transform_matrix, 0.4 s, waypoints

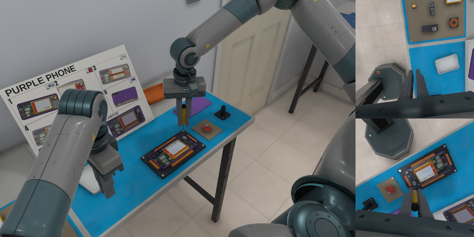R 557 39 931, 0 0 -100, 62 79 0, 14. L 476 391 976, 0 0 -100, 100 0 0, 9. Base. Camera 83 537 1545, 53 -53 -66, -70 -71 0
right matrix: -0.789 0.615 -0.001 0.557 0.615 0.788 0.005 0.039 0.004 0.003 -1.000 0.931; gripper: 0.014
left matrix: 0.003 1.000 -0.002 0.476 1.000 -0.003 0.000 0.391 0.000 -0.002 -1.000 0.976; gripper: 0.009
base: 0.000 0.000 0.000

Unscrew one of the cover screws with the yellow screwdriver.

right matrix: -0.143 0.990 0.000 0.557 0.990 0.143 0.003 0.039 0.003 0.001 -1.000 0.925; gripper: 0.000
left matrix: 0.003 1.000 -0.002 0.476 1.000 -0.003 -0.001 0.391 -0.001 -0.002 -1.000 0.975; gripper: 0.010
